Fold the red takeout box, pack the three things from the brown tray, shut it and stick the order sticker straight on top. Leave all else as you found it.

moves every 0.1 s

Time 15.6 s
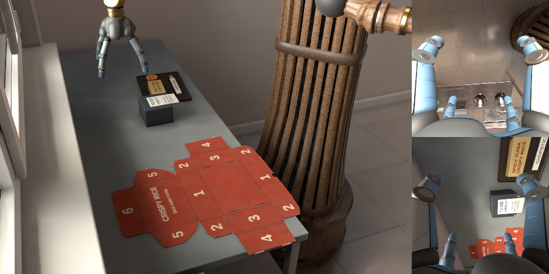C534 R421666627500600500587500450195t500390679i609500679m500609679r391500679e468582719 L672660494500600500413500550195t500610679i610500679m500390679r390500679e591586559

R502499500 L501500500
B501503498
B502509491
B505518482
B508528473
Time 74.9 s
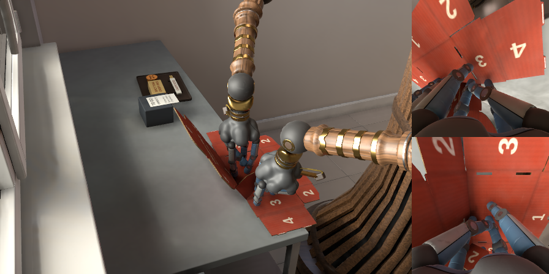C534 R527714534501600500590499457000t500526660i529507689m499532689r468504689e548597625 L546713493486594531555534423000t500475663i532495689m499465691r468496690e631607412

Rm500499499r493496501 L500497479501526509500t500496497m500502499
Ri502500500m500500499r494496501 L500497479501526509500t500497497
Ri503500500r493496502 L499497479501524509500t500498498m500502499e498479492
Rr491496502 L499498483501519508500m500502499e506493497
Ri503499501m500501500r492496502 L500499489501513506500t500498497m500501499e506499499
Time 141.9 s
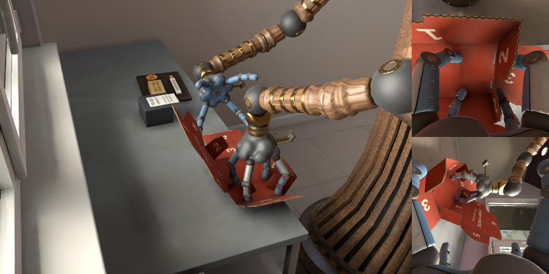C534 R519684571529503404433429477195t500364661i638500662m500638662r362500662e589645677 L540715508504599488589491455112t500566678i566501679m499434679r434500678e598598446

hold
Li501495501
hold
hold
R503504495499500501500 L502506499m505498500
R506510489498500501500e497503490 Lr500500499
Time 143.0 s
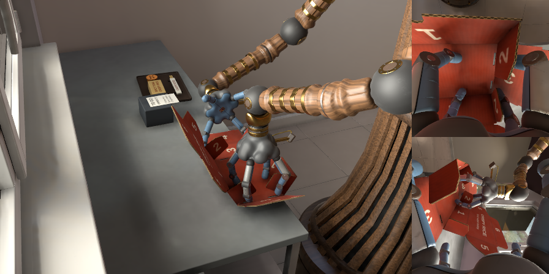C534 R524694562530496405435426483195t500363659i638500662m500638662r362500662e588650666 L540715508504599488589490455113t500566678i567500679m501433678r433500679e598598446

hold
Lr501499500
hold
Lm502498501
R503500493499500500500 L502507500
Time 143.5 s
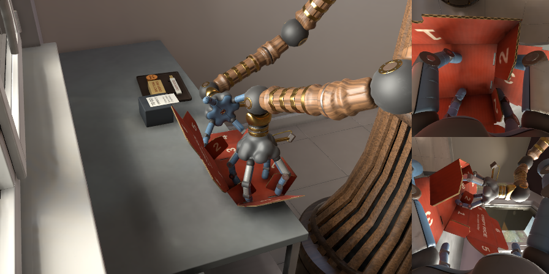C534 R524694561529495404435426484195t500363659i638500662m500638662r362500662e589651665 L540715508504599487589491455113t500566678i567500679m501433678r434500679e598598446

R505500485498500499500 L502508499
R506500481497501499500 L502509499
R506499482497501499500e499503489
R505495488498500498500e498501495 L502508499m502498502r501500501
R502490495499500497500
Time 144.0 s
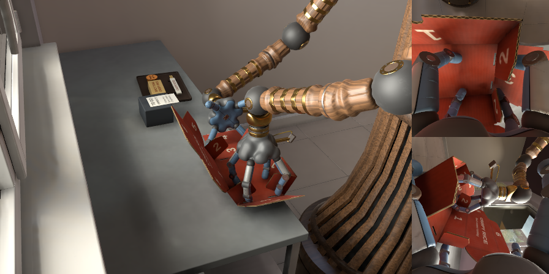C534 R526694553528490405433427488195t500363659i638500662m500638662r362500662e590653661 L540715508504599488589491455113t500566678i566500678m500434678r434500679e598599446

R500488499499500497500
R500487500499500497500t500501500 Li500495501m502498502
R500486500 Li500495502
R501487499500500499500t500502501
R501488498
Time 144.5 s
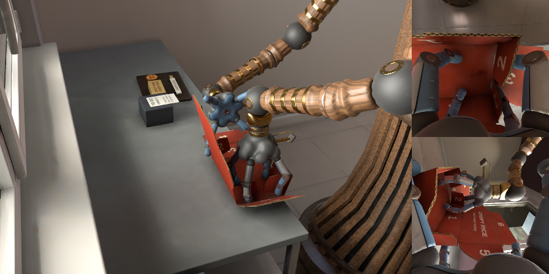C534 R526687552527488405430430488195t500362658i638500662m500638662r361500661e592653663 L540715508504599488589491455112t500566678i566500679m500434679r434500680e598599446

R502489497t500503502e499498504 Li501495501r501500499
R503493496
R502498495
hold
Lr500499500
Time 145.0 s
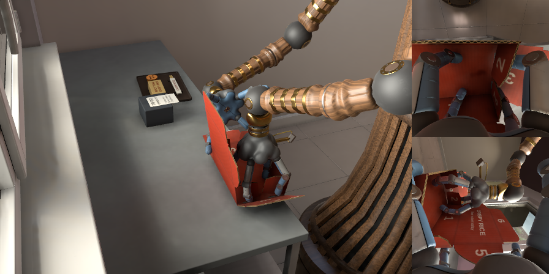C534 R527684551528488405430430488195t500364659i638500662m500638662r362500661e592653664 L540715508504599488589491455112t500566678i566500679m500434679r434501679e598599446

R501499499
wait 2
R502500498499500500500
R503500497497500499500
R503500496496500499500
R503500496497500499500 Li502495501
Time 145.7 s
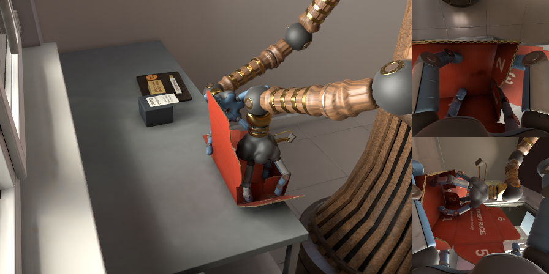C534 R527684550527485405430430491195t500364659i638500662m500638662r362500661e593654662 L540715508504599488589491455112t500566678i566500679m500434679r434500679e598599446

R503500497498500499500t500499500r501499501 Lr499499500
Rt500499500
Li502495500
Rt500501500r501498501 Lm502497501r500499500
Rr502498501
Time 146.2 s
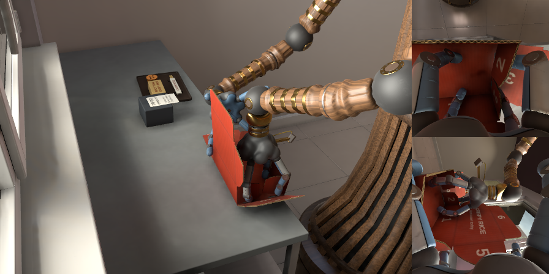C534 R527684549527484405429430492195t500363659i638500662m500638662r361500661e593654661 L540715508504599488589491455112t500566678i566500679m500434679r433500679e598599446

R502499498
R501499498499499499500 Lm501497501
R501500497498499499500 Li501496501
hold
L502499498r501499500
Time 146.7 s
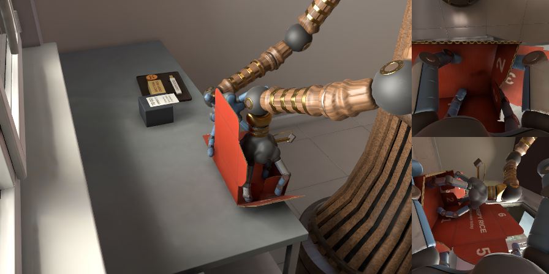C534 R528684549528483406429430492195t500363658i638500662m500638662r363499662e592654660 L540715508504599488589491455112t500566678i566499678m500434678r433500679e598599446

L503488497t500499500i500498501m501500501r500499500
Rt500501501r499500500 L502476497t500493500i492503500m500508500r500501500e494485498
L502468497t500488500i488504500m499512499e496480494
L503463494t500488500i488503499m499513499e500478489
L505459491501500500500t500488500i488501500m499512500e504477485
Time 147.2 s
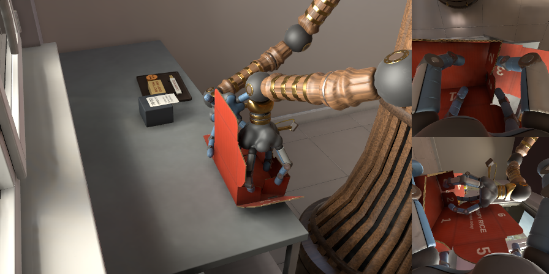C534 R527684548528482406429430492195t500364659i638500662m500638662r361500661e592654660 L541704507505599486589489455096t500557679i559499679m500441679r433500679e598590442

Rr501500500 L509462482507500502500t500489500i488500500m500512500e519472470
R501499499 L512469474514501504500t500491500i488500500m500512500e540479457
L515473468518501505500t500493498i489500497m500511497r515500498e557489452
L517475466519500506500t500499500i499500500m500501500r502500500
L517478465519500506500t500499501i499500501m500501501r504500501
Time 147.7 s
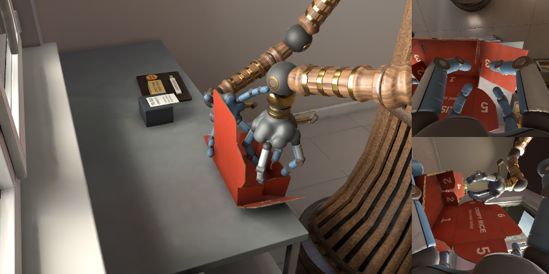C534 R527684548528482406429430493195t500364659i638500662m500638662r363500662e592654660 L547685493497599510588508454064t500542678i542500678m500458677r441500678e622580419

L516488462519501506500r505500501
L516500458520501506500r512500500
L515510455520500506500r513500500e566529490
Rr499500499 L515517453520500506500r513500500e558534499
Rt500499500 L515520454520500506500r506500500
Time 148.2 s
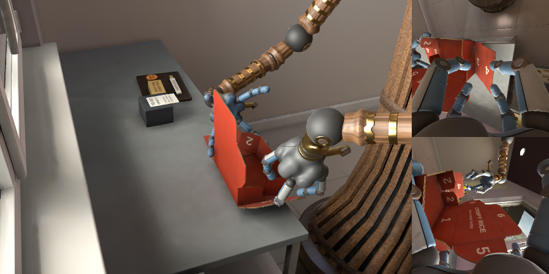C534 R527684548527482406429430493195t500364659i638500662m500638662r363500662e592654660 L555685471486588546586534461064t500542679i542500679m500458679r453500679e660593410

Rr498500499 L514523456519500506500r505500500
R501500501499500500500 L510531470517500505500
Rt500501501 L505540486514500505500e502543522
L500537504509500503500e493532519
R500499502 L496526517504500501500e489519513
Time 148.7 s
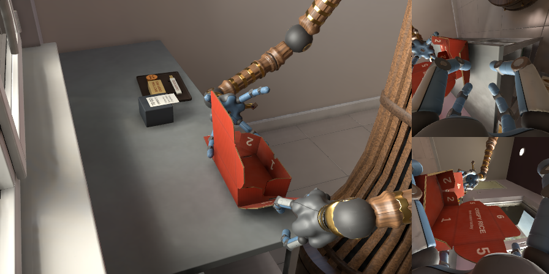C534 R527684548527481406429430493195t500363659i638500662m500638662r361500661e592654659 L559702458479568570582552474064t500542679i542500679m500458679r458500679e670616420

Rt500501500 L494510525
L493496528
Rr501500501 L493487528498500500500
L493483526
Rr502500501 L494482524e493493496
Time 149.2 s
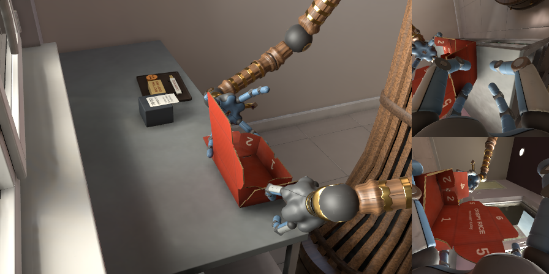C534 R527684548527481406429430493195t500363659i638500662m500638662r360500661e592654659 L555701472479568570582552474064t500542679i542500679m500458679r458500679e668617421

L494484521
Rr502500501 L497490514
L499496506500500500500m500499500
hold
Rr501499500
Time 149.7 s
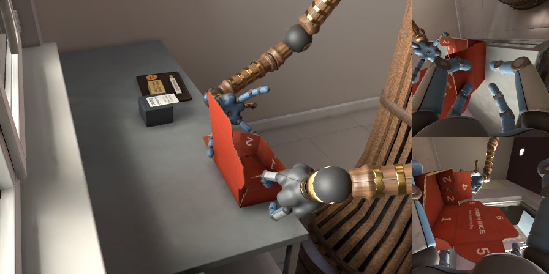C534 R527684548527481406429430493195t500363659i638500662m500638662r362501662e592654659 L553697478479569569582551474064t500542679i542500679m500458679r458500679e666615420

L501499501
Rr500499500
R501499502
Rr498499499 L501498502
R502499502
